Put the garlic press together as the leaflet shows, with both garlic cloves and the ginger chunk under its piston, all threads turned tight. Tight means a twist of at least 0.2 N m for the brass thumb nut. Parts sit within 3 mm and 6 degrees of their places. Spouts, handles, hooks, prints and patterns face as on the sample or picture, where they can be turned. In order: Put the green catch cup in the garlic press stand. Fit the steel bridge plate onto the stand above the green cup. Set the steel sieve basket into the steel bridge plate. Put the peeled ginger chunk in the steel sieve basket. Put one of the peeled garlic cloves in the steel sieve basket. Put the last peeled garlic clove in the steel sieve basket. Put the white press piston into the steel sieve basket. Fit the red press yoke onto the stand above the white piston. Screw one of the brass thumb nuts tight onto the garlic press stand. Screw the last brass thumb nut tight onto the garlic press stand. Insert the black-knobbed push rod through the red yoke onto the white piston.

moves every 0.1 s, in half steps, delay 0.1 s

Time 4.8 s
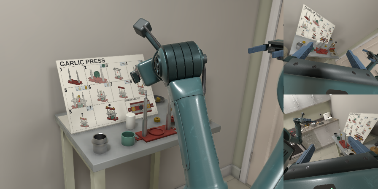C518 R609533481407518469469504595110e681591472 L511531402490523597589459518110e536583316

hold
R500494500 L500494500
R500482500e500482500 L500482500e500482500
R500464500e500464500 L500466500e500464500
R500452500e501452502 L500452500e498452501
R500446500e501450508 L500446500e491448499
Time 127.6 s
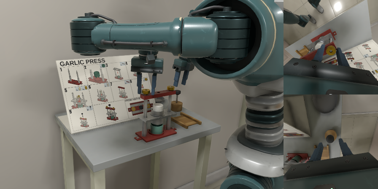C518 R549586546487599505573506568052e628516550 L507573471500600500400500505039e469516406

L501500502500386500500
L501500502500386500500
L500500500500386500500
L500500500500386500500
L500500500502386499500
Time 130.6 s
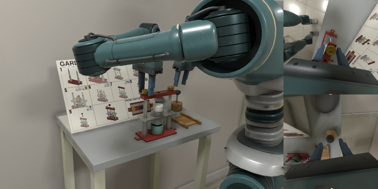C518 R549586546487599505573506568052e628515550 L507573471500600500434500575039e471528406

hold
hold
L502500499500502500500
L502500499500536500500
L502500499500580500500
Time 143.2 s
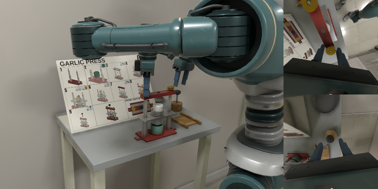C518 R549586546487599505573506568052e628515550 L507573471500600500499500400039e469518406

L500500500502390499500
L500500500502388499500
L500500500500388500500
L500500500500388500500
L500500500500388500500
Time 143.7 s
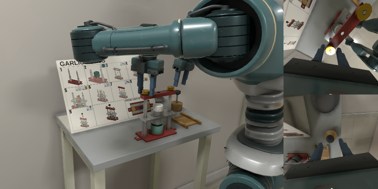C518 R549586546487599505573506568052e628515550 L507573471500600500584500445039e469520405

L500500500500390500500
L500500500500390500500
L500500500500388500500
L500500500501388502500e500502500
L500502500501388502500
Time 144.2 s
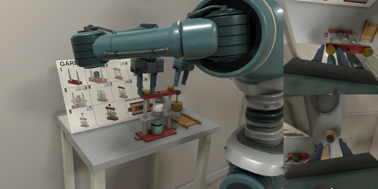C518 R549586546487599504573506568052e628515550 L507573471500600500586499550039e470523405

L500500500500388500500
L500500500500388500500
L500500500500390500500
L500500500500392500500
L500500500500424500500
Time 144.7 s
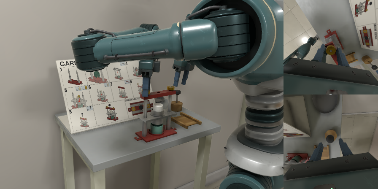C518 R549586546487599504573506568052e628515550 L507573471500600500514500599039e470525405

L500500500500468500500
L500500500500494500500
hold
L500500500500500500461
hold
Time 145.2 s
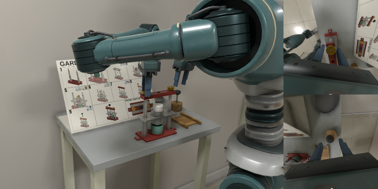C518 R549586547487599505573506568052e628515550 L507573471500600500480500598038e470526405

hold
hold
L500500500500504500500
L500500500500536500500
L500500500500578500500
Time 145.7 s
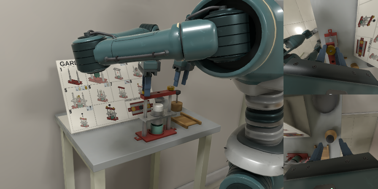C518 R549586547487599504573506568052e628515550 L507573471500600500483500599028e470526405

L500500500500602500500
L500500500500608500500
L500500500500610500500
L500500500500610500500
L500500500498610501500
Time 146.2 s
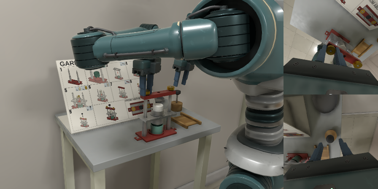C518 R549586546487599505573506568052e628515550 L507573471500600501569499573028e470524405

L500500500498610501500
L500500500498610501500
L500500500498610501500
L500500500498610501500
L502500499498610501500
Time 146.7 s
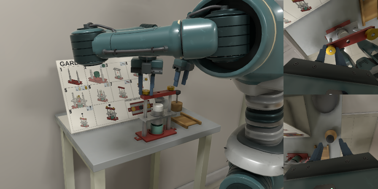C518 R549586546487599505573506568052e628515550 L507573471500600501600500492028e469521405

L502500499498610501500
L502500499498612501500
L502500499498612501500
L502500499500610500500
L502500499500610500500
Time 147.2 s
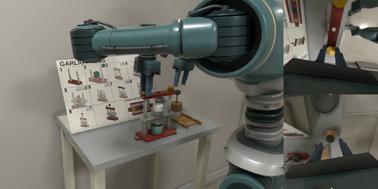C518 R549586547487599504573506568052e628515550 L507573471501600500539500408028e469520405

L502500499500610500500
L502500499500610500500
L502500499500610500500e498484501
L502500499500594500500
L502500499500574500500
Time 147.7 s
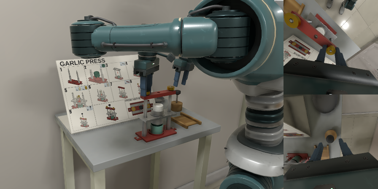C518 R549586546487599504573506568052e628515550 L507573471500600500445500416028e469517406

L502500499500562500500
L502500499500558500500
L502500499500540500500
L502500499500520500500
hold
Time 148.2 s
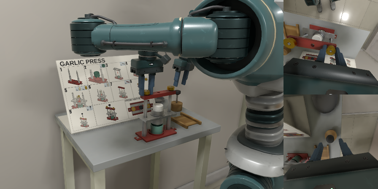C518 R549586546487599504573506568052e628515550 L507573471500600500415500448028e469516406

hold
L500500500500522500500
L500500500500540500500
L500500500500534500500
hold
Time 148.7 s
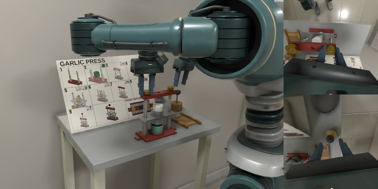C518 R549586546487599505573506568052e628516550 L507573471500600500407500464027e469516406

hold
hold
R497516499500498500500
R494532500
R494540500
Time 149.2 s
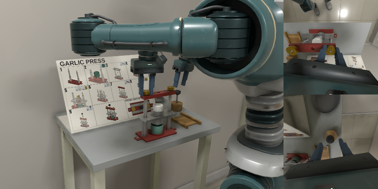C518 R549588546487599504572506569052e628516550 L507573471500600500406500467027e469516406

R494538500
R496536499
R498530501
R500518500
R500506500
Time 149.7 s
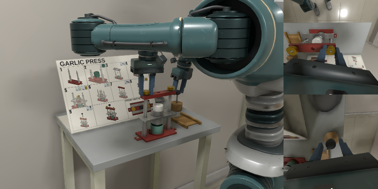C518 R547597547487599504572506569052e625519550 L507573471500600500406500467027e469516406

hold
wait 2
R500500500500500500460 L501500502500502500533
R500500500500500500460
R500500500500500500460 L500500500
R500500500500500500460
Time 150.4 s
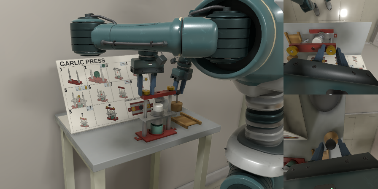C518 R547597547487599504572506569041e625519550 L507573471500600500405500468040e469516406

hold
hold
R500496500 L500496500
R500478500 L500482500500496500500
R501458502 L500464500503490501500
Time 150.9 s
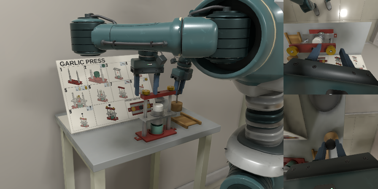C518 R547597546487599504572506569029e625519550 L507573471500600500405500468060e469516406

R501442502500496500500e513474500 L498452501504472501500
R502432499500492500500 L492448501508450499500
R495416487500486500500 L483446499510436499500
R489408474501480497500 L477448495512432498500
R481406456501476497500 L471448495511432496500
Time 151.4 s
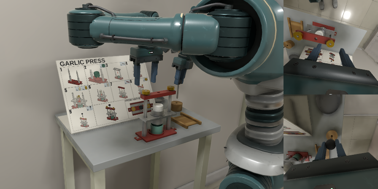C518 R547584546487599504569507572029e627514550 L506563471500600505417502445060e468510403

R473414439502476499500 L464452493513432494500
R469426426500476500500 L458456493513432494500
R466438419500476500500e444472504 L457460491513432494500
R462448414502476499500 L454464490512432492500
R460456408502476499500 L451466491513432489500
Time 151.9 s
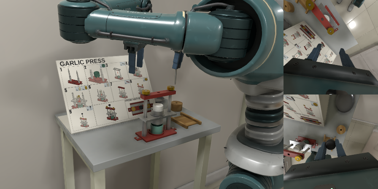C518 R540560530486599502550505586029e619508551 L496549469498599516471514405060e466506393

R459462404500474500500 L448468490514432487500
R460468402500474500500 L448470490514432487500
R460472402500476500500 L449470488514432485500
R458472402500476500500e408472477 L450470490514434485500e501490460
R456474403501476502500 L448472490513434483500
